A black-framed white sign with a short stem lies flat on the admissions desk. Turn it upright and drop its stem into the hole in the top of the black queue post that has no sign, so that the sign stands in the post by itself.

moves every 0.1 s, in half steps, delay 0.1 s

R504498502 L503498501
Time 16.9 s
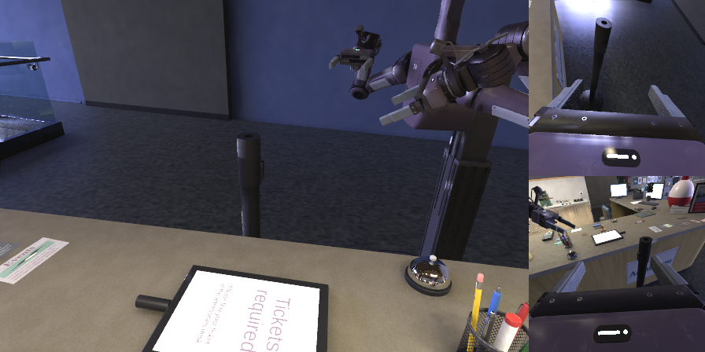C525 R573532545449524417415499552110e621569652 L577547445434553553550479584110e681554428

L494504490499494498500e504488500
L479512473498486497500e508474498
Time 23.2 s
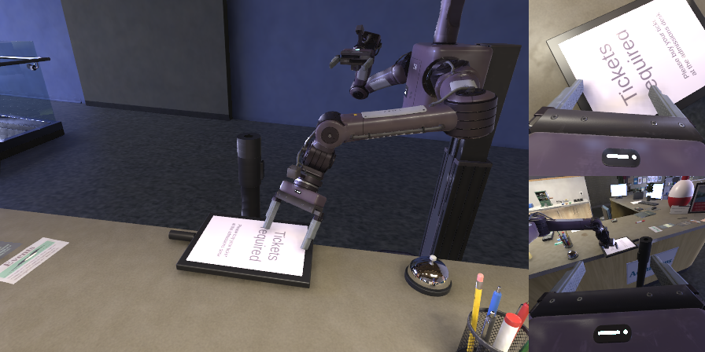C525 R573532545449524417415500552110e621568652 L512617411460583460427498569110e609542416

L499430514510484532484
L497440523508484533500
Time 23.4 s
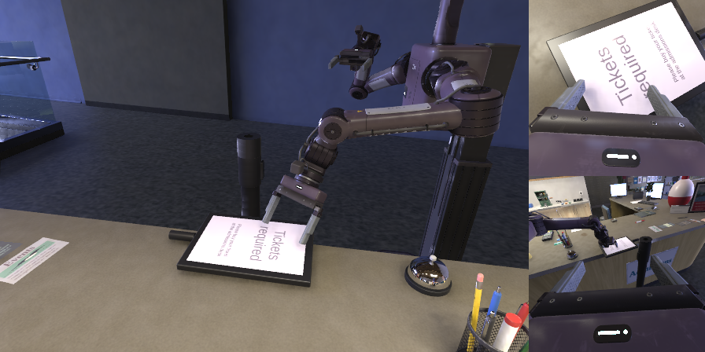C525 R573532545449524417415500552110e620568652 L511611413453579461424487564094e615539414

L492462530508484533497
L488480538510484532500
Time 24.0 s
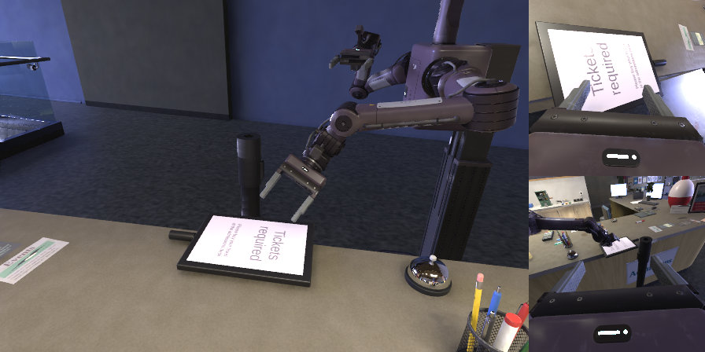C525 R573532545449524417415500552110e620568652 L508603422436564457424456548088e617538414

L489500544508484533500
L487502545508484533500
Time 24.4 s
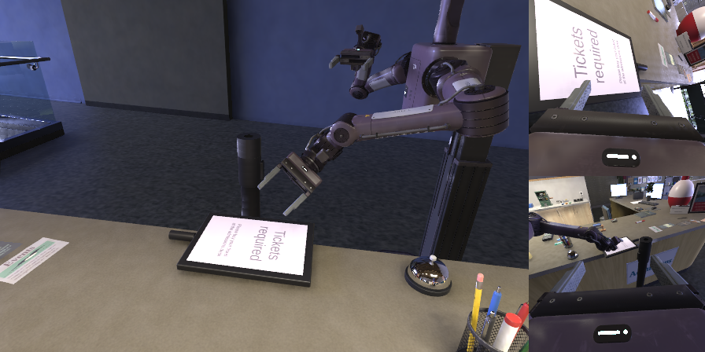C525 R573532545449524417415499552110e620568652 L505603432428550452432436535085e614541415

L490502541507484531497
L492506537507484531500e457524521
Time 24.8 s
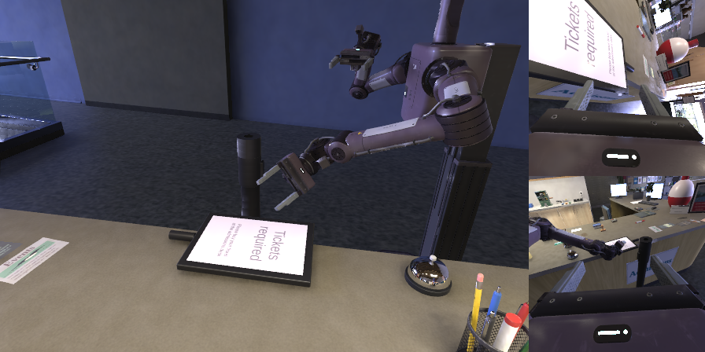C525 R573532545449524417415499552110e620568652 L502605441424536445445420523077e607546418

L496510528507484531495
L495514524508484533500
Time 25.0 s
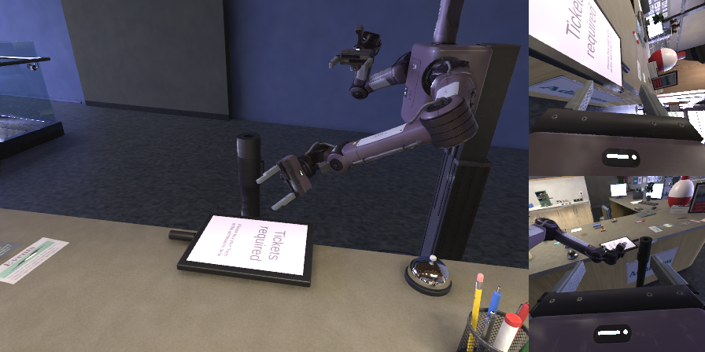C525 R573532545449524417415499552110e620568652 L501606444424529442454413517077e600548422

L497520518508484533497
L503528512508484533500
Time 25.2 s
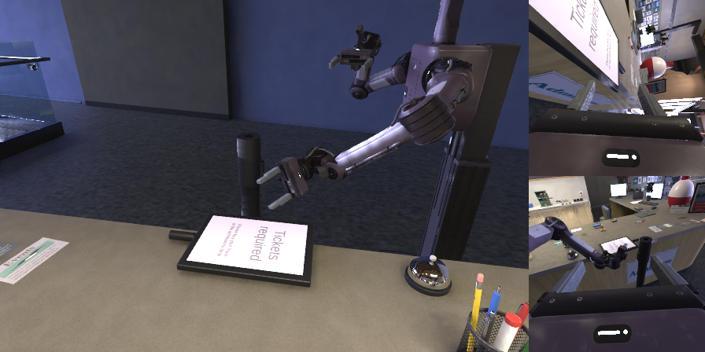C525 R573532545449524417415500552110e620568652 L500608447425520437466407511069e586547432

L506532506507484531500
L507522503503488521500e470512543
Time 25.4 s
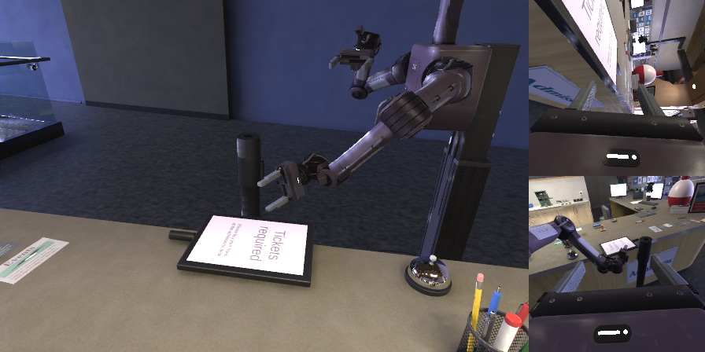C525 R573532545449524417415500552110e620568652 L500611448427512433478403507069e579548440

L505508501e496502509
Le509494488
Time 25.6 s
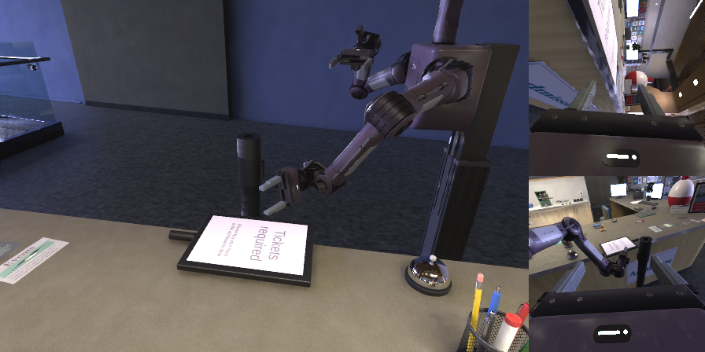C525 R573532545449524417415500552110e620568652 L500613449428509431483402505069e578548441

L506500499502500499500
Le510498485
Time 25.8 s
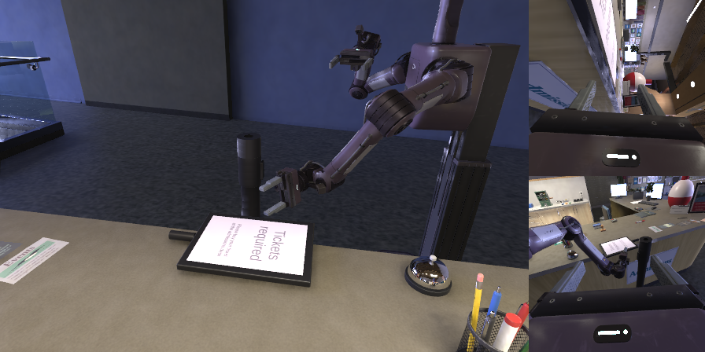C525 R573532545449524417415499552110e620568652 L500613448429508430484401505069e579547440

hold
Le508498490
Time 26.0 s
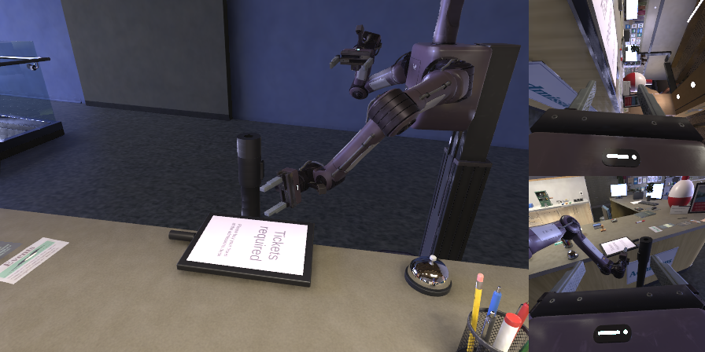C525 R574532545449524417415499552110e620568652 L500614448429509431484401504069e579546439

hold
Le507500491
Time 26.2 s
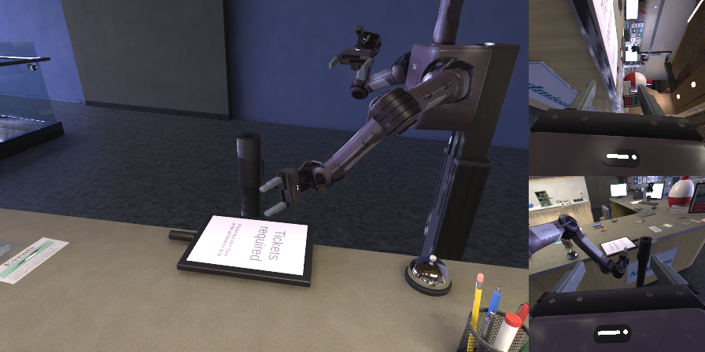C525 R573532545449524417415500552110e620568652 L500614448429509431484401504069e580546438

L504498502
hold
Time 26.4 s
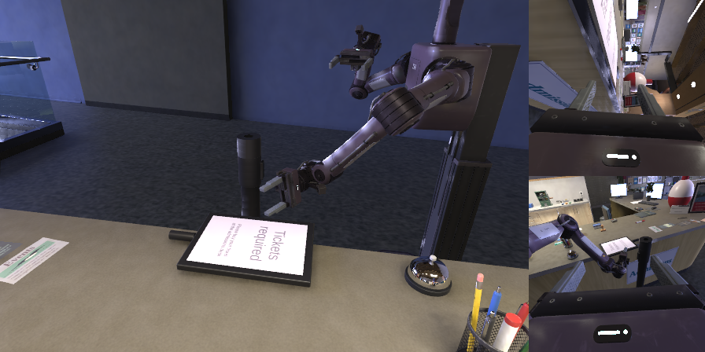C525 R573532545449524417415500552110e620568652 L500614448428509431484401504069e581545437

hold
Le503506498
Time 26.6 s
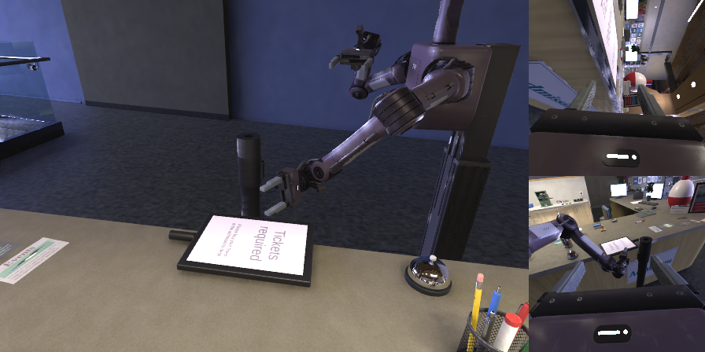C525 R573532545449524417415499552110e621568652 L500614449429509431484401504069e581545437

Le504508500
L501504497501498506497e498512508
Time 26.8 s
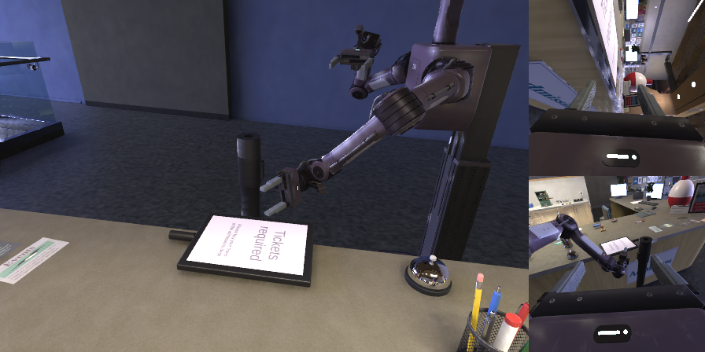C525 R573532545449524417415499552110e620568652 L500614448429509431483401504069e581546436

L498518489504492519500e485536525
L493530472505488525500
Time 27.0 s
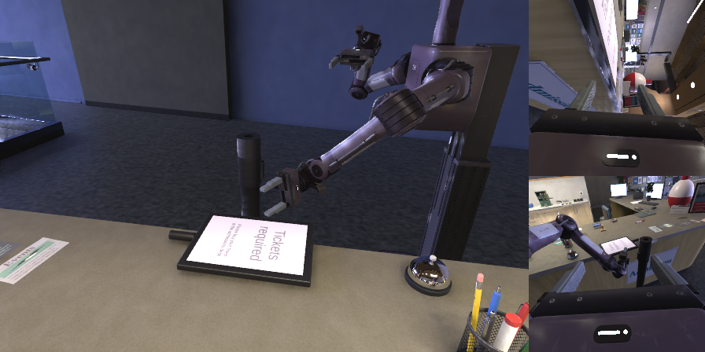C525 R573532545449524417415499552110e620568652 L500614448429508430485401504069e581546437

L480530440507486524500
L472520421505490516495
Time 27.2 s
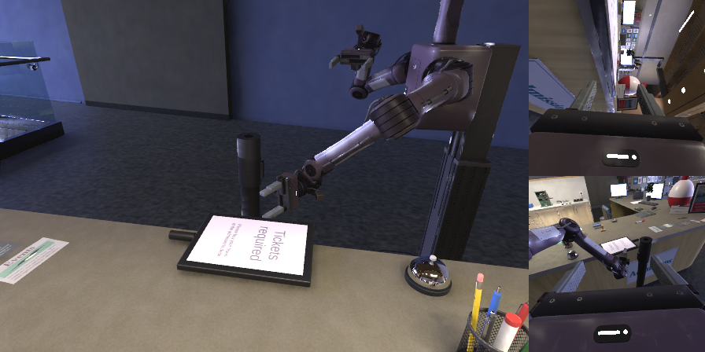C525 R573532545449524417415499552110e620568652 L499617445431503427494400501066e579551440

L472504421
L477498434
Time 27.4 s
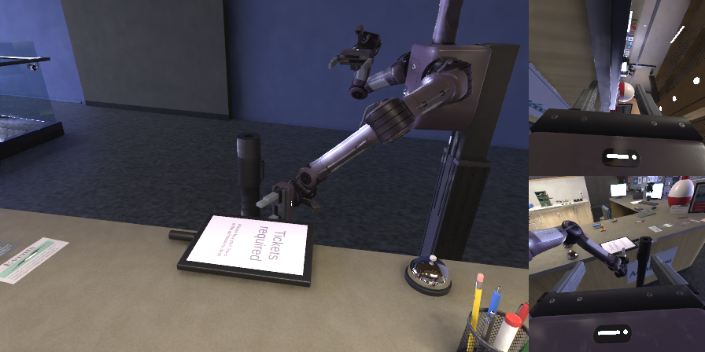C525 R573532545449524417415500552110e620568652 L495620434435500424501400500061e579552441

L483496452
L489496469
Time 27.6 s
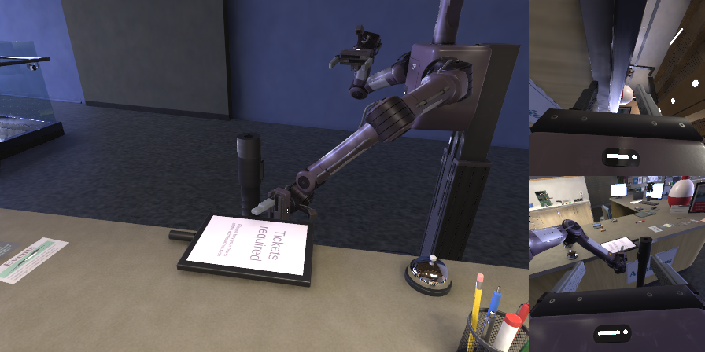C525 R573532545449524417415499552110e620568652 L493620429435500424501400499061e579551441

hold
hold
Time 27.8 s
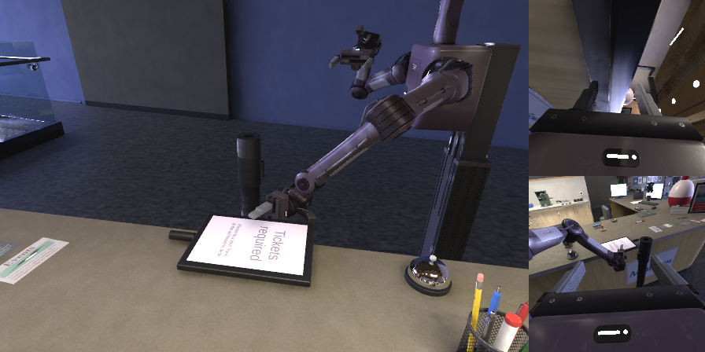C525 R573532545449524417415499552110e620568652 L491620425435500424501400499061e578550441

hold
L503496501
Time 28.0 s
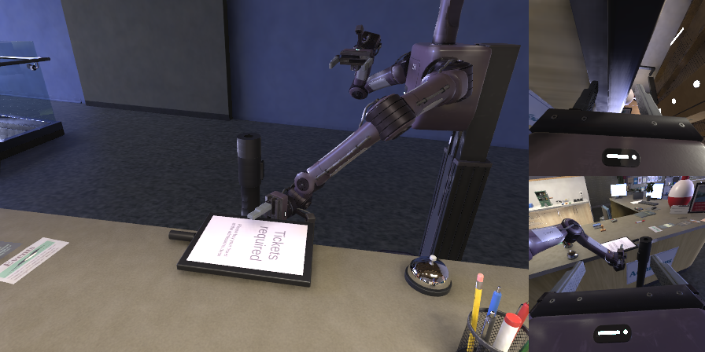C525 R573532545449524417415500552110e620568652 L491620425435500424501400499061e578550441

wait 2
L503498501
hold
L503498501
hold
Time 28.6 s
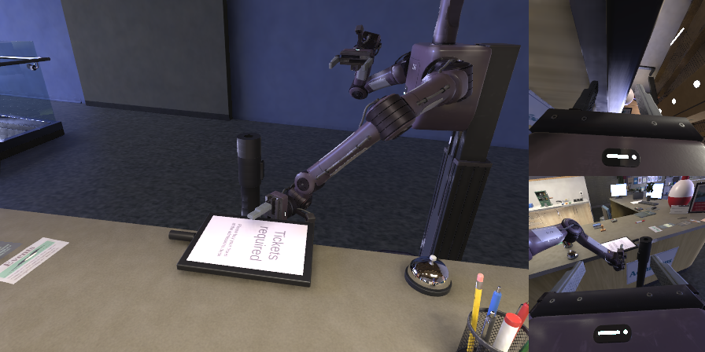C525 R573532545449524417415500552110e620568652 L491620425435500424501400499061e579550441

L503498501
L503498501500500500460
L503498501500500500460
L503496501500500500460
hold
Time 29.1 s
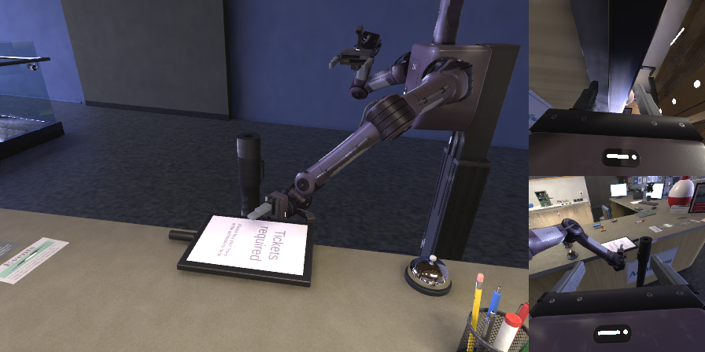C525 R573532545449524417415500552110e620568652 L491620424435500424501400499061e579550441

hold
L501498502500500500460
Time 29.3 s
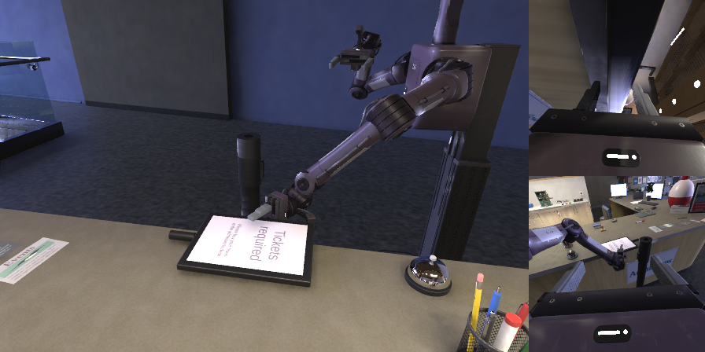C525 R573532545449524417415499552110e620568652 L491620424435500424501400499040e579550441

L501498502498500501460
hold
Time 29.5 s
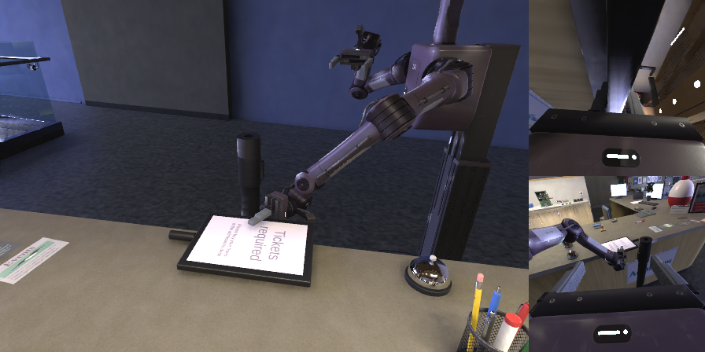C525 R573532545449524417415499552110e620568652 L491620425435500424501400499021e578550441

hold
L503496501
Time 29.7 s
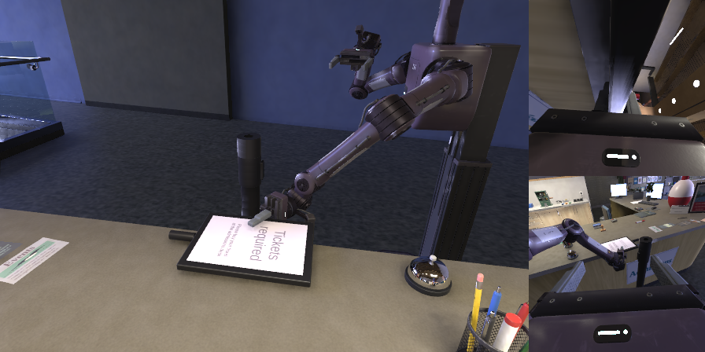C525 R573532545449524417415500552110e620568652 L491621425435500424501400500016e578550441

L503494501501500502500
hold
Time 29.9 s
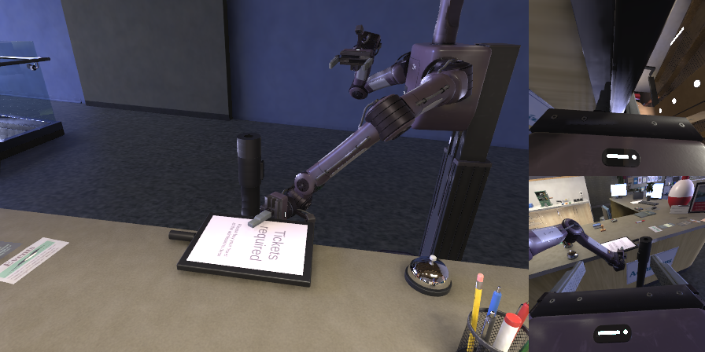C525 R573532545449524417415500552110e620568652 L491621425435500424501400499016e578550441

Le506506494
hold
